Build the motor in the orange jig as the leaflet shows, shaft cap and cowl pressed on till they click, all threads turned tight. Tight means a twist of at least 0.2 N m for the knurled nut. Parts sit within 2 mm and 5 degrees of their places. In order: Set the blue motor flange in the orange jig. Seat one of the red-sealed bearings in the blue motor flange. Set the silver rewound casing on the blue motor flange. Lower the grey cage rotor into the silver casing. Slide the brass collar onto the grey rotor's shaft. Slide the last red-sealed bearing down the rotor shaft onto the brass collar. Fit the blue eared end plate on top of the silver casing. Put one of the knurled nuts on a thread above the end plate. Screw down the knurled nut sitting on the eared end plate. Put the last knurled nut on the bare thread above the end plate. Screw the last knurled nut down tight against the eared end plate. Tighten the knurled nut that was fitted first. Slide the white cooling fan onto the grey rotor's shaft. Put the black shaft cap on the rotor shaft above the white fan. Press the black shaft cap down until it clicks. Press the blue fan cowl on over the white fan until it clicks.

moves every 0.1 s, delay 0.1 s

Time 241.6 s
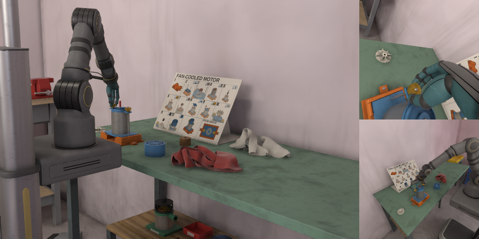C512 R428574715497600497535503593018t512524604i521555605m506555605e420489622

R501498500500563498500
R501499500500563498500
R501499499500563498500
R501499499500563499500
R501499499500563499500
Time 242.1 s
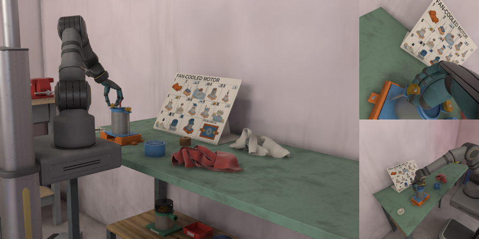C512 R428574715497600500596503529018t513523604i520554605m506554605e407496632

R500499499500553499500
R500499499500533499500
R500499499500515500500
Rt502513496i499494498m499493497
R501499499
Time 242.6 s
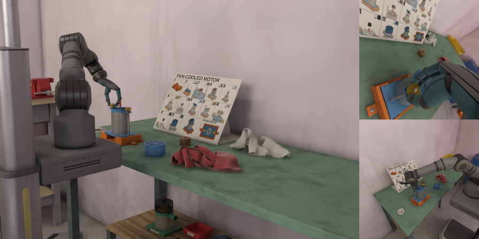C512 R428574715498600501593502464018t512523604i520554605m506554605e405510645

hold
Rt502511498i499495499m499494498
R501499499500497500500t500504499i500498499m500498499
R501499499500492500500t499500500i500501500m500501500
R501499500500476500500t500499500m501502500
